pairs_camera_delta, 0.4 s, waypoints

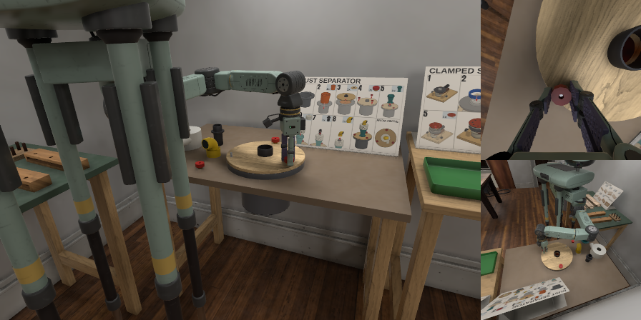R 163 -6 960, 5 92 39, -1 -39 92, 31. Base. Camera 437, -5 -92 -40

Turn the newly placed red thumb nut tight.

position x=+0 y=+0 z=+0 rotation rx=+1.7 ry=+24.9 rz=+10.9 grip=+12 | base forward=+0 left=+0 turn_left=+0.0
